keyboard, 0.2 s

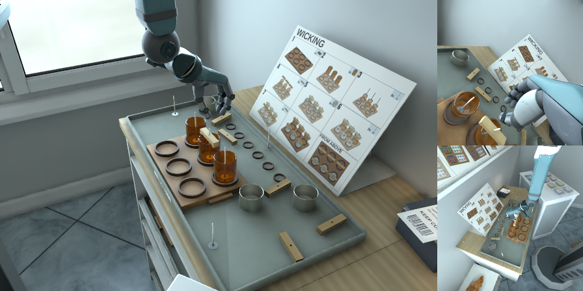R -13 478 811, 9 100 -1, 82 -7 57, 21, tips 15 29 124, 21 65 125, 4 65 125. Camera 627, 0 58 81, 100 0 0

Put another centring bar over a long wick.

> d13 w27 k3 q7 l2
